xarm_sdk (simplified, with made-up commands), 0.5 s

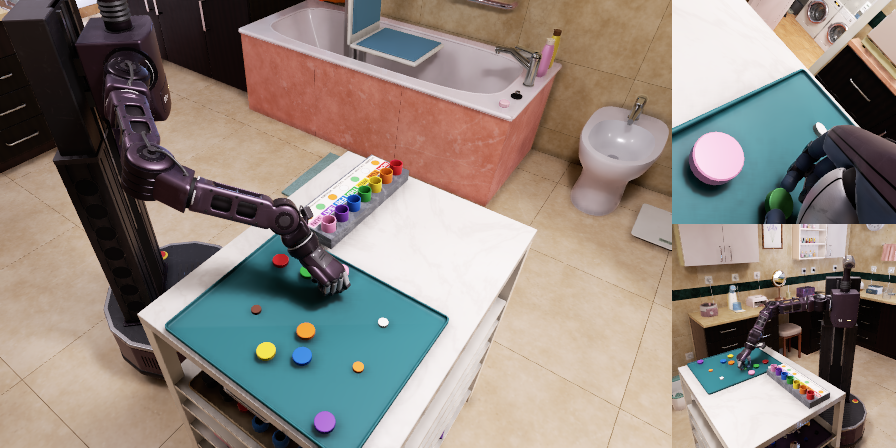R 472 -574 16, 0 -1 -100, 80 -60 0, 9, tips 15 23 91, 15 52 92, 5 37 59, -8 34 53, -18 33 48. Base. Camera 365 -1249 823, 13 73 -67, 99 -16 1
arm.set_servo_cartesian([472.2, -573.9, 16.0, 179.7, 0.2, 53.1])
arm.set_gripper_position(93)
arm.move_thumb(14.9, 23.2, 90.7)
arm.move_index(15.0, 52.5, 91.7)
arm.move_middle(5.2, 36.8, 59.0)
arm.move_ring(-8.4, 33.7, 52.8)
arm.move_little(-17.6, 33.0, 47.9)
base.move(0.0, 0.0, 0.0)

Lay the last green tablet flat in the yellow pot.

arm.set_servo_cartesian([504.3, -514.4, 79.4, 180.1, -0.2, 54.3])
arm.set_gripper_position(0)
arm.move_thumb(13.9, 26.1, 89.0)
arm.move_index(15.0, 49.3, 90.6)
arm.move_middle(5.2, 36.8, 56.7)
arm.move_ring(-8.4, 33.7, 51.2)
arm.move_little(-17.6, 34.0, 45.6)
